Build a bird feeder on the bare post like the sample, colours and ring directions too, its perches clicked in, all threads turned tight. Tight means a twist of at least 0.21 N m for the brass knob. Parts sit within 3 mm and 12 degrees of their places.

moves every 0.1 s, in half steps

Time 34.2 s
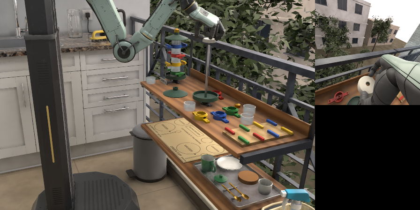C521 R560564629514593533592500461031t522522633i521590634m508554576r487552567e464575620

R500510502
R500510502
R500508500
hold
hold
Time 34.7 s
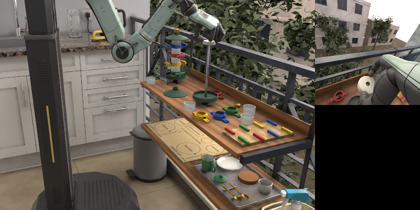C521 R560567629514593533592500461031t522522633i521590634m508554576r487552567e462576620

hold
R500508500
R500516500
R500522500
R500524500
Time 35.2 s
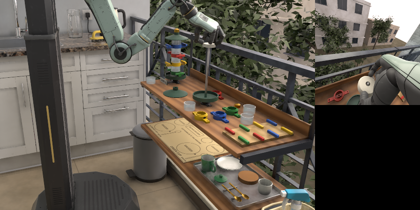C521 R560570629514593533592500461031t522522633i521590634m508554576r487552567e460577620

R500538500
R500552500
R500562500
R498570500
R498574500500500498500
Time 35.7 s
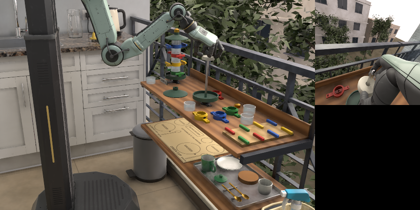C521 R560587629513593533592500461031t522522633i521590634m508554576r487552567e451580620

R500574500
R500574500
R500572500
R500572500
R500574500
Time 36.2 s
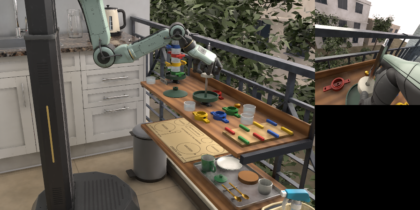C521 R560607629514593533592500462031t522522633i521590634m508554576r487552567e441582620

R498574500
R498574500
R500568500
R500562500
R500548500
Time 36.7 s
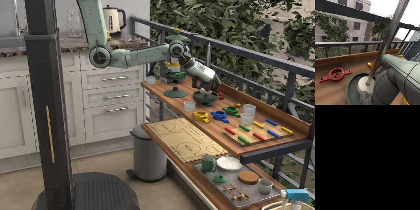C521 R560626629514593533592500462031t522522633i521590634m508554576r487552567e437582620

R500536500
R500526500
R500520502
hold
R500502500
hold
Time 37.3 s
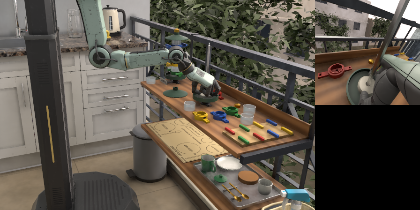C521 R560631629514593533592500461031t522522633i521590634m508554576r487552567e436582620

hold
R500498500t500503499i500497499
R500496500t499500500i500499500
R500494500t500499501i500501501
R500492500t500499502i500501502
R500492500t499498504i499502504m500500501r500499501
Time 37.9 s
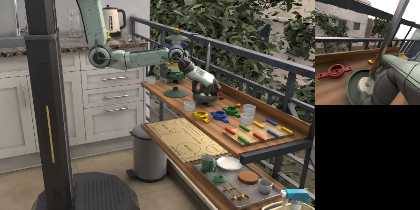C521 R560630629514593533592500461032t522521634i521592636m508554576r487552567e436582620

R500494500t498495507i498504506m500499506r500498506
Rm500498509r500497508
Rt498497503i499503502m500499509r500497508
Rt499499500i500501500m500500507r500499506
Rr500500504
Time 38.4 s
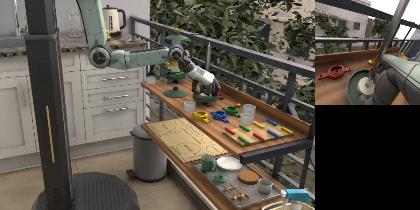C521 R560630629514593533592500461039t519517640i520596641m508552588r487548578e436582620

R500498498
R501484488m500500501
R503472476502498500500r500500501
R511468459
R524470446
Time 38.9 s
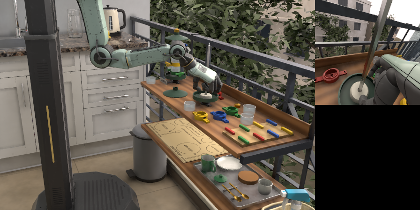C521 R561624623514593534593500462039t519516640i520596641m508552589r487549580e438582619

R541476435500498500500
R554484432502498498500
R556488440
R551488452
R540490466
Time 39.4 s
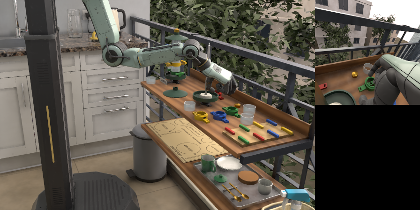C521 R575620607514592536593500463039t519516640i520596641m508552589r487549580e453579614

R527494477
R514496491
hold
hold
hold
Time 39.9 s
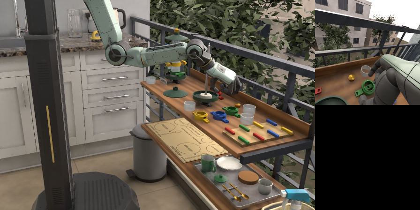C521 R578619605514593535593500463039t519516640i520596641m508552589r487549580e457577612

Rt501497502i500504503
Rt502489507i499513508
Rt500480508i500520508
Rt499477506i500522504
Rt499483501i501514500
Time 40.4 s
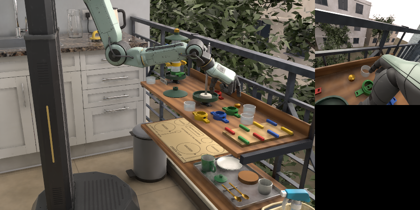C521 R578619605514593535593500463075t519493649i519621649m508552589r487549580e457577612

Rt500491499i501507499
hold
hold
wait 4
R507510485504498499500t500504501i500495501
R515522468507496497500t500509501i500491501
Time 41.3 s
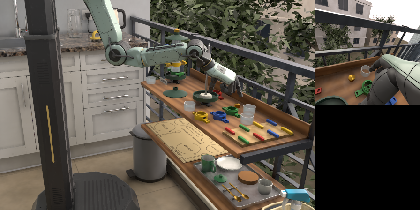C521 R578619605514592536593500463082t520487647i520625648m508552589r487549580e458577612

R520530455507496497500t500512501i500489501
R523532452507496497500t500512500i500490500
R521526460507496497500t500511500i500490500
R514518472505498497500t499511500i499490500
R505508485t500507500
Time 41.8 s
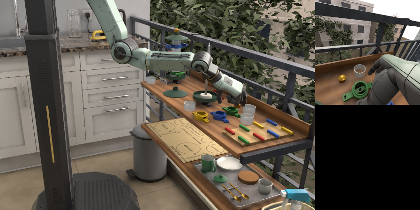C521 R584627593515589543595500467054t520506649i520606650m508552589r487549580e465573605

R501502496t500506500i500494500
R500500502500500500500t500502500i500497500
R500500502t500508500i501491500m500500498r500500498
R500502502t500502500i500498500m500500501r500499500
R504508511t500506500i500494500m500501500r500500499
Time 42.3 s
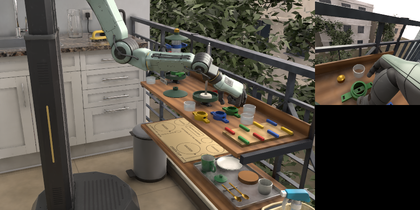C521 R584627593515589543595500467040t520515649i520596650m508552588r487548579e465573605

R506516522t500498500i500503500m500500501r500500501
R507520524i500503500
R506522520
R504526511
R499528504
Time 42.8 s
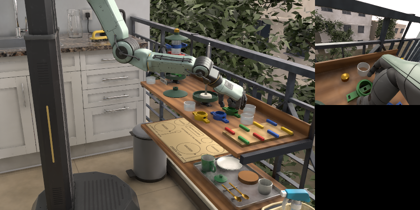C521 R586633598515589543595500467043t520513649i520599650m508552589r487548579e466573606

R498524500
R500518498
R500510500
R500504500
hold
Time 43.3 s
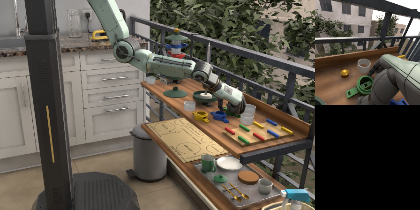C521 R586638598515589543595500467044t520513649i520599650m508552589r487548579e467573606

hold
Rt500502500i500498500
Rt500506500i500495500
Ri500495500
Rt500505500i500495500
Rt500504500i500495500
Ri500495500
Rt500499500i500499500
Rt501506499i501494499m500500499r500500499
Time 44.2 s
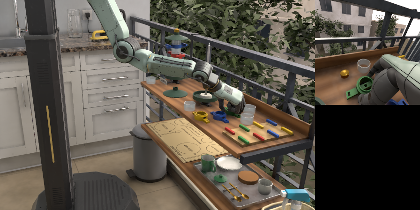C521 R586638598515589543595500467034t519519649i520592650m508552589r487548579e467573606

Rt501514498i502487498m500500496r500500496
Rt501520497i502482497
Rt501518497m500500496r500500496
Rt501520497i502481497m500500496r500500497
Rm500500496r500500497
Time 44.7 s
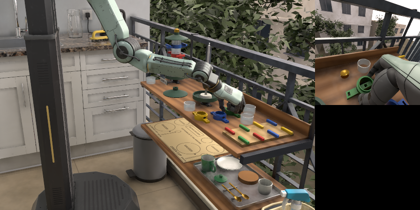C521 R586638598515589543595500467031t519521648i520591650m508552584r487548574e467573606

Rm500500496r500501497
Rm500500496r500501497
R500496500
R500480500m500500497r500501497
R500462502
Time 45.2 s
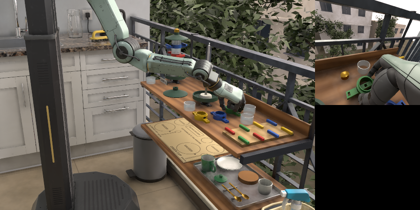C521 R586635598515589543594500467031t519522649i520591650m508552578r487550569e467573606

R492444507m500501498r500501498
R487430514
R483416521m500501499r500501499
R482406527
R483404529
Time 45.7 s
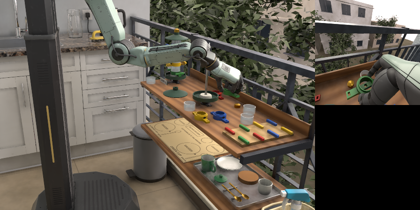C521 R582613603515589543594499467032t519522649i520591650m508554576r487551568e462575609

R487400530500500500500
R489398530
R492400529502502502500
R492400529
R490398528
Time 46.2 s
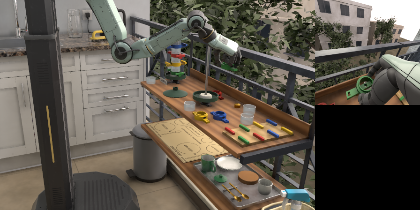C521 R579585611516589542594500465032t519522649i520591650m508554576r487551568e464575611

R485400532500500500500
R478404536
R464410541
R453420545502500502500
R446440544
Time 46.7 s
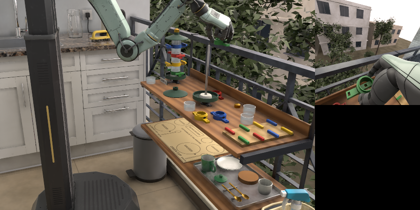C521 R569561621517589542593499464032t519522649i520591650m508554576r487551568e469572613

R446460540
R454484533
R464502525
R479516514
R490522506
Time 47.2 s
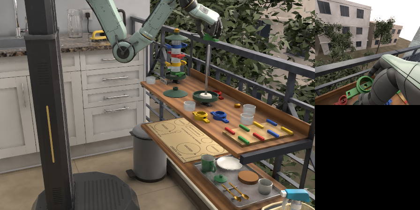C521 R559560628516589542593500464032t519522649i520591650m508554576r487551568e464575616

R498516502
R500506500
hold
hold
R500502500
R500506500
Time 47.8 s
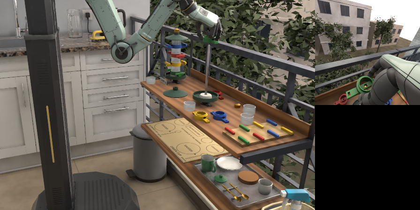C521 R559561628516589542594500465032t519522649i520591650m508554576r487551568e462576617

R500508500
R500510500
R500510500
R500508500
R500504500
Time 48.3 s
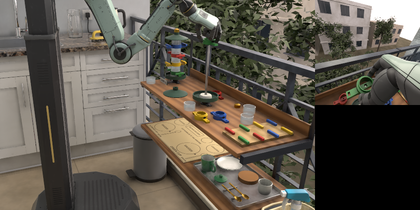C521 R559564628516589542594500465032t519522649i520591650m508554576r487551568e460576617

hold
hold
R500508500
R500516500
R500520500
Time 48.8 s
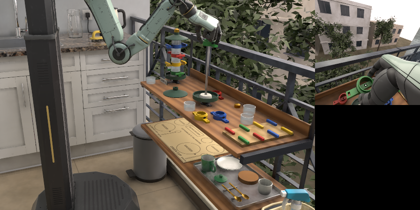C521 R559566628516589542594500465032t519522649i520591650m508554576r487551568e459577617

R500524500
R500534500
R500546500
R500558500
R500566500
